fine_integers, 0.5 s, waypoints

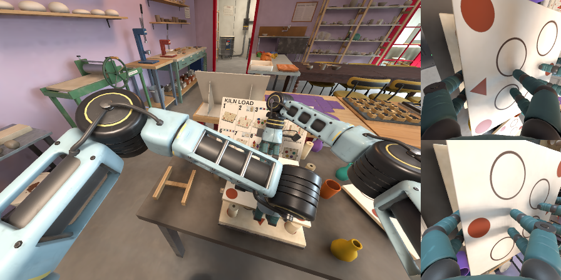R 521 -170 146, -43 10 -90, -87 20 44, 72, tips 19 -49 130, 19 40 131, -19 39 131, -19 -49 130. L 370 -136 145, 43 -9 -90, 88 -21 44, 71, tips 19 44 131, 19 -43 131, -19 -43 131, -19 43 131. Base. Camera 141 5 552, 77 7 -63, 9 -100 0
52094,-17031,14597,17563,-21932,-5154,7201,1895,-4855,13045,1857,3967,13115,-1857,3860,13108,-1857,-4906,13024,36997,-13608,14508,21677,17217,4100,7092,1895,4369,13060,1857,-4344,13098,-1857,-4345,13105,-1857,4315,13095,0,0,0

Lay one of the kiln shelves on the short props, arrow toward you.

51835,-17667,13878,18128,-21444,-4997,4525,1895,-3502,13077,1857,2627,13019,-1857,2584,13011,-1857,-2741,13043,37015,-14985,13933,21213,17804,4162,5567,1894,4390,13059,1857,-3319,13100,-1857,-3255,13098,-1857,4349,13094,-5,-6,1
